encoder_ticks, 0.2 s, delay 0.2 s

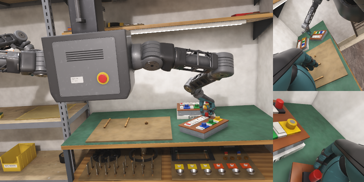R joints 45 75 -71 98 37 -75 107, 477 -545 70, -2 0 -100, 33 -94 -1, 30, tips 15 24 125, 24 70 125, 6 69 125, -10 40 66. L joints 70 121 -52 129 144 -82 -66, 261 382 419, 2 1 -100, -18 98 0, 96, tips 15 12 123, 21 -106 124, 4 -106 125, -13 -107 122. Torso joints 468. Base. Camera -923 -302 538, 97 13 -21, 12 -99 -8
2562,2904,1237,3161,2473,1196,3263,30,15,24,125,24,70,125,6,69,125,-10,40,66,2841,3422,1458,3520,3687,1112,1298,96,15,12,123,21,-106,124,4,-106,125,-13,-107,122,468,0,0,2048

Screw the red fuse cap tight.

2518,3029,1215,3182,2520,1633,2804,30,15,24,125,24,70,125,6,69,125,-10,40,66,2841,3422,1459,3520,3687,1111,1299,96,15,12,123,21,-106,124,4,-106,125,-13,-107,122,468,0,0,2048
